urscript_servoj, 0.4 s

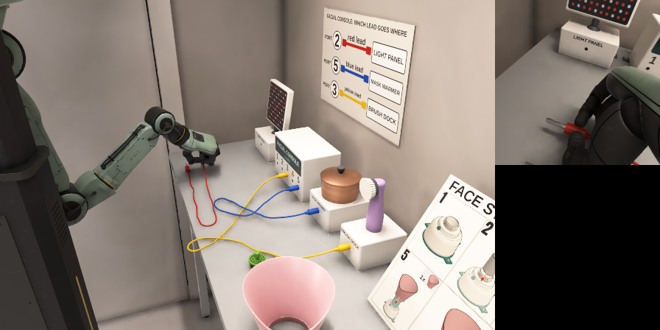R joints 58 3 121 3 -82 30, 393 -410 25, 37 6 -93, 16 -99 0, 1, tips 23 41 129, 24 69 131, 8 54 77, -13 51 68. Torso joints 584. Base. Camera -861 -481 639, 89 -6 -45, -9 -100 -5
servoj([1.0170, 0.0437, 2.1156, 0.0506, -1.4256, 0.5310])
rq_move(252)
set_thumb([0.023, 0.041, 0.129])
set_index([0.024, 0.069, 0.131])
set_middle([0.008, 0.054, 0.077])
set_ring([-0.013, 0.051, 0.068])
set_torso([0.584])
set_base([0.000, 0.000, 0.0000])

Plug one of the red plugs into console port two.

servoj([0.9879, 0.0643, 2.1536, -0.0873, -1.4723, 0.6422])
rq_move(255)
set_thumb([0.024, 0.049, 0.125])
set_index([0.026, 0.061, 0.127])
set_middle([0.008, 0.054, 0.078])
set_ring([-0.013, 0.050, 0.069])
